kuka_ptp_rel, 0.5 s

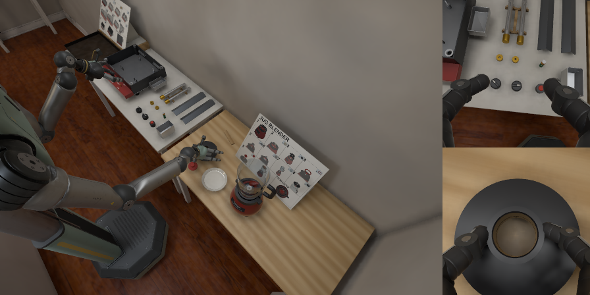R joints 17 4 -8 58 -15 -31 93, 678 -156 34, 63 22 -75, 33 -94 0, 49, tips 0 -35 144, 23 99 132, 0 31 146, -23 98 133. L joints -2 7 1 138 38 -95 58, 508 309 375, 67 4 -74, 4 -100 -1, 53, tips 0 37 145, 23 -100 131, 0 -34 146, -23 -98 133. Torso joints 926. Base. Camera 273 -715 1131, 37 39 -84, 73 -69 0

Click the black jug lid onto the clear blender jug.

R: PTP_REL {A1 -4.43, A2 1.14, A3 1.28, A4 19.09, A5 -0.70, A6 -16.84, A7 6.57}
R: GRIP(34.0)
R: SET_thumb({thumb_x 0.0, thumb_y -3.9, thumb_z 2.6})
R: SET_index({index_x 0.0, index_y -7.4, index_z 5.4})
R: SET_middle({middle_x 0.0, middle_y 6.0, middle_z 5.4})
R: SET_ring({ring_x 0.0, ring_y -7.5, ring_z 5.6})
L: PTP_REL {A1 -0.03, A2 -0.05, A3 0.04, A4 0.02, A5 0.02, A6 0.01, A7 -0.08}
L: GRIP(54.0)
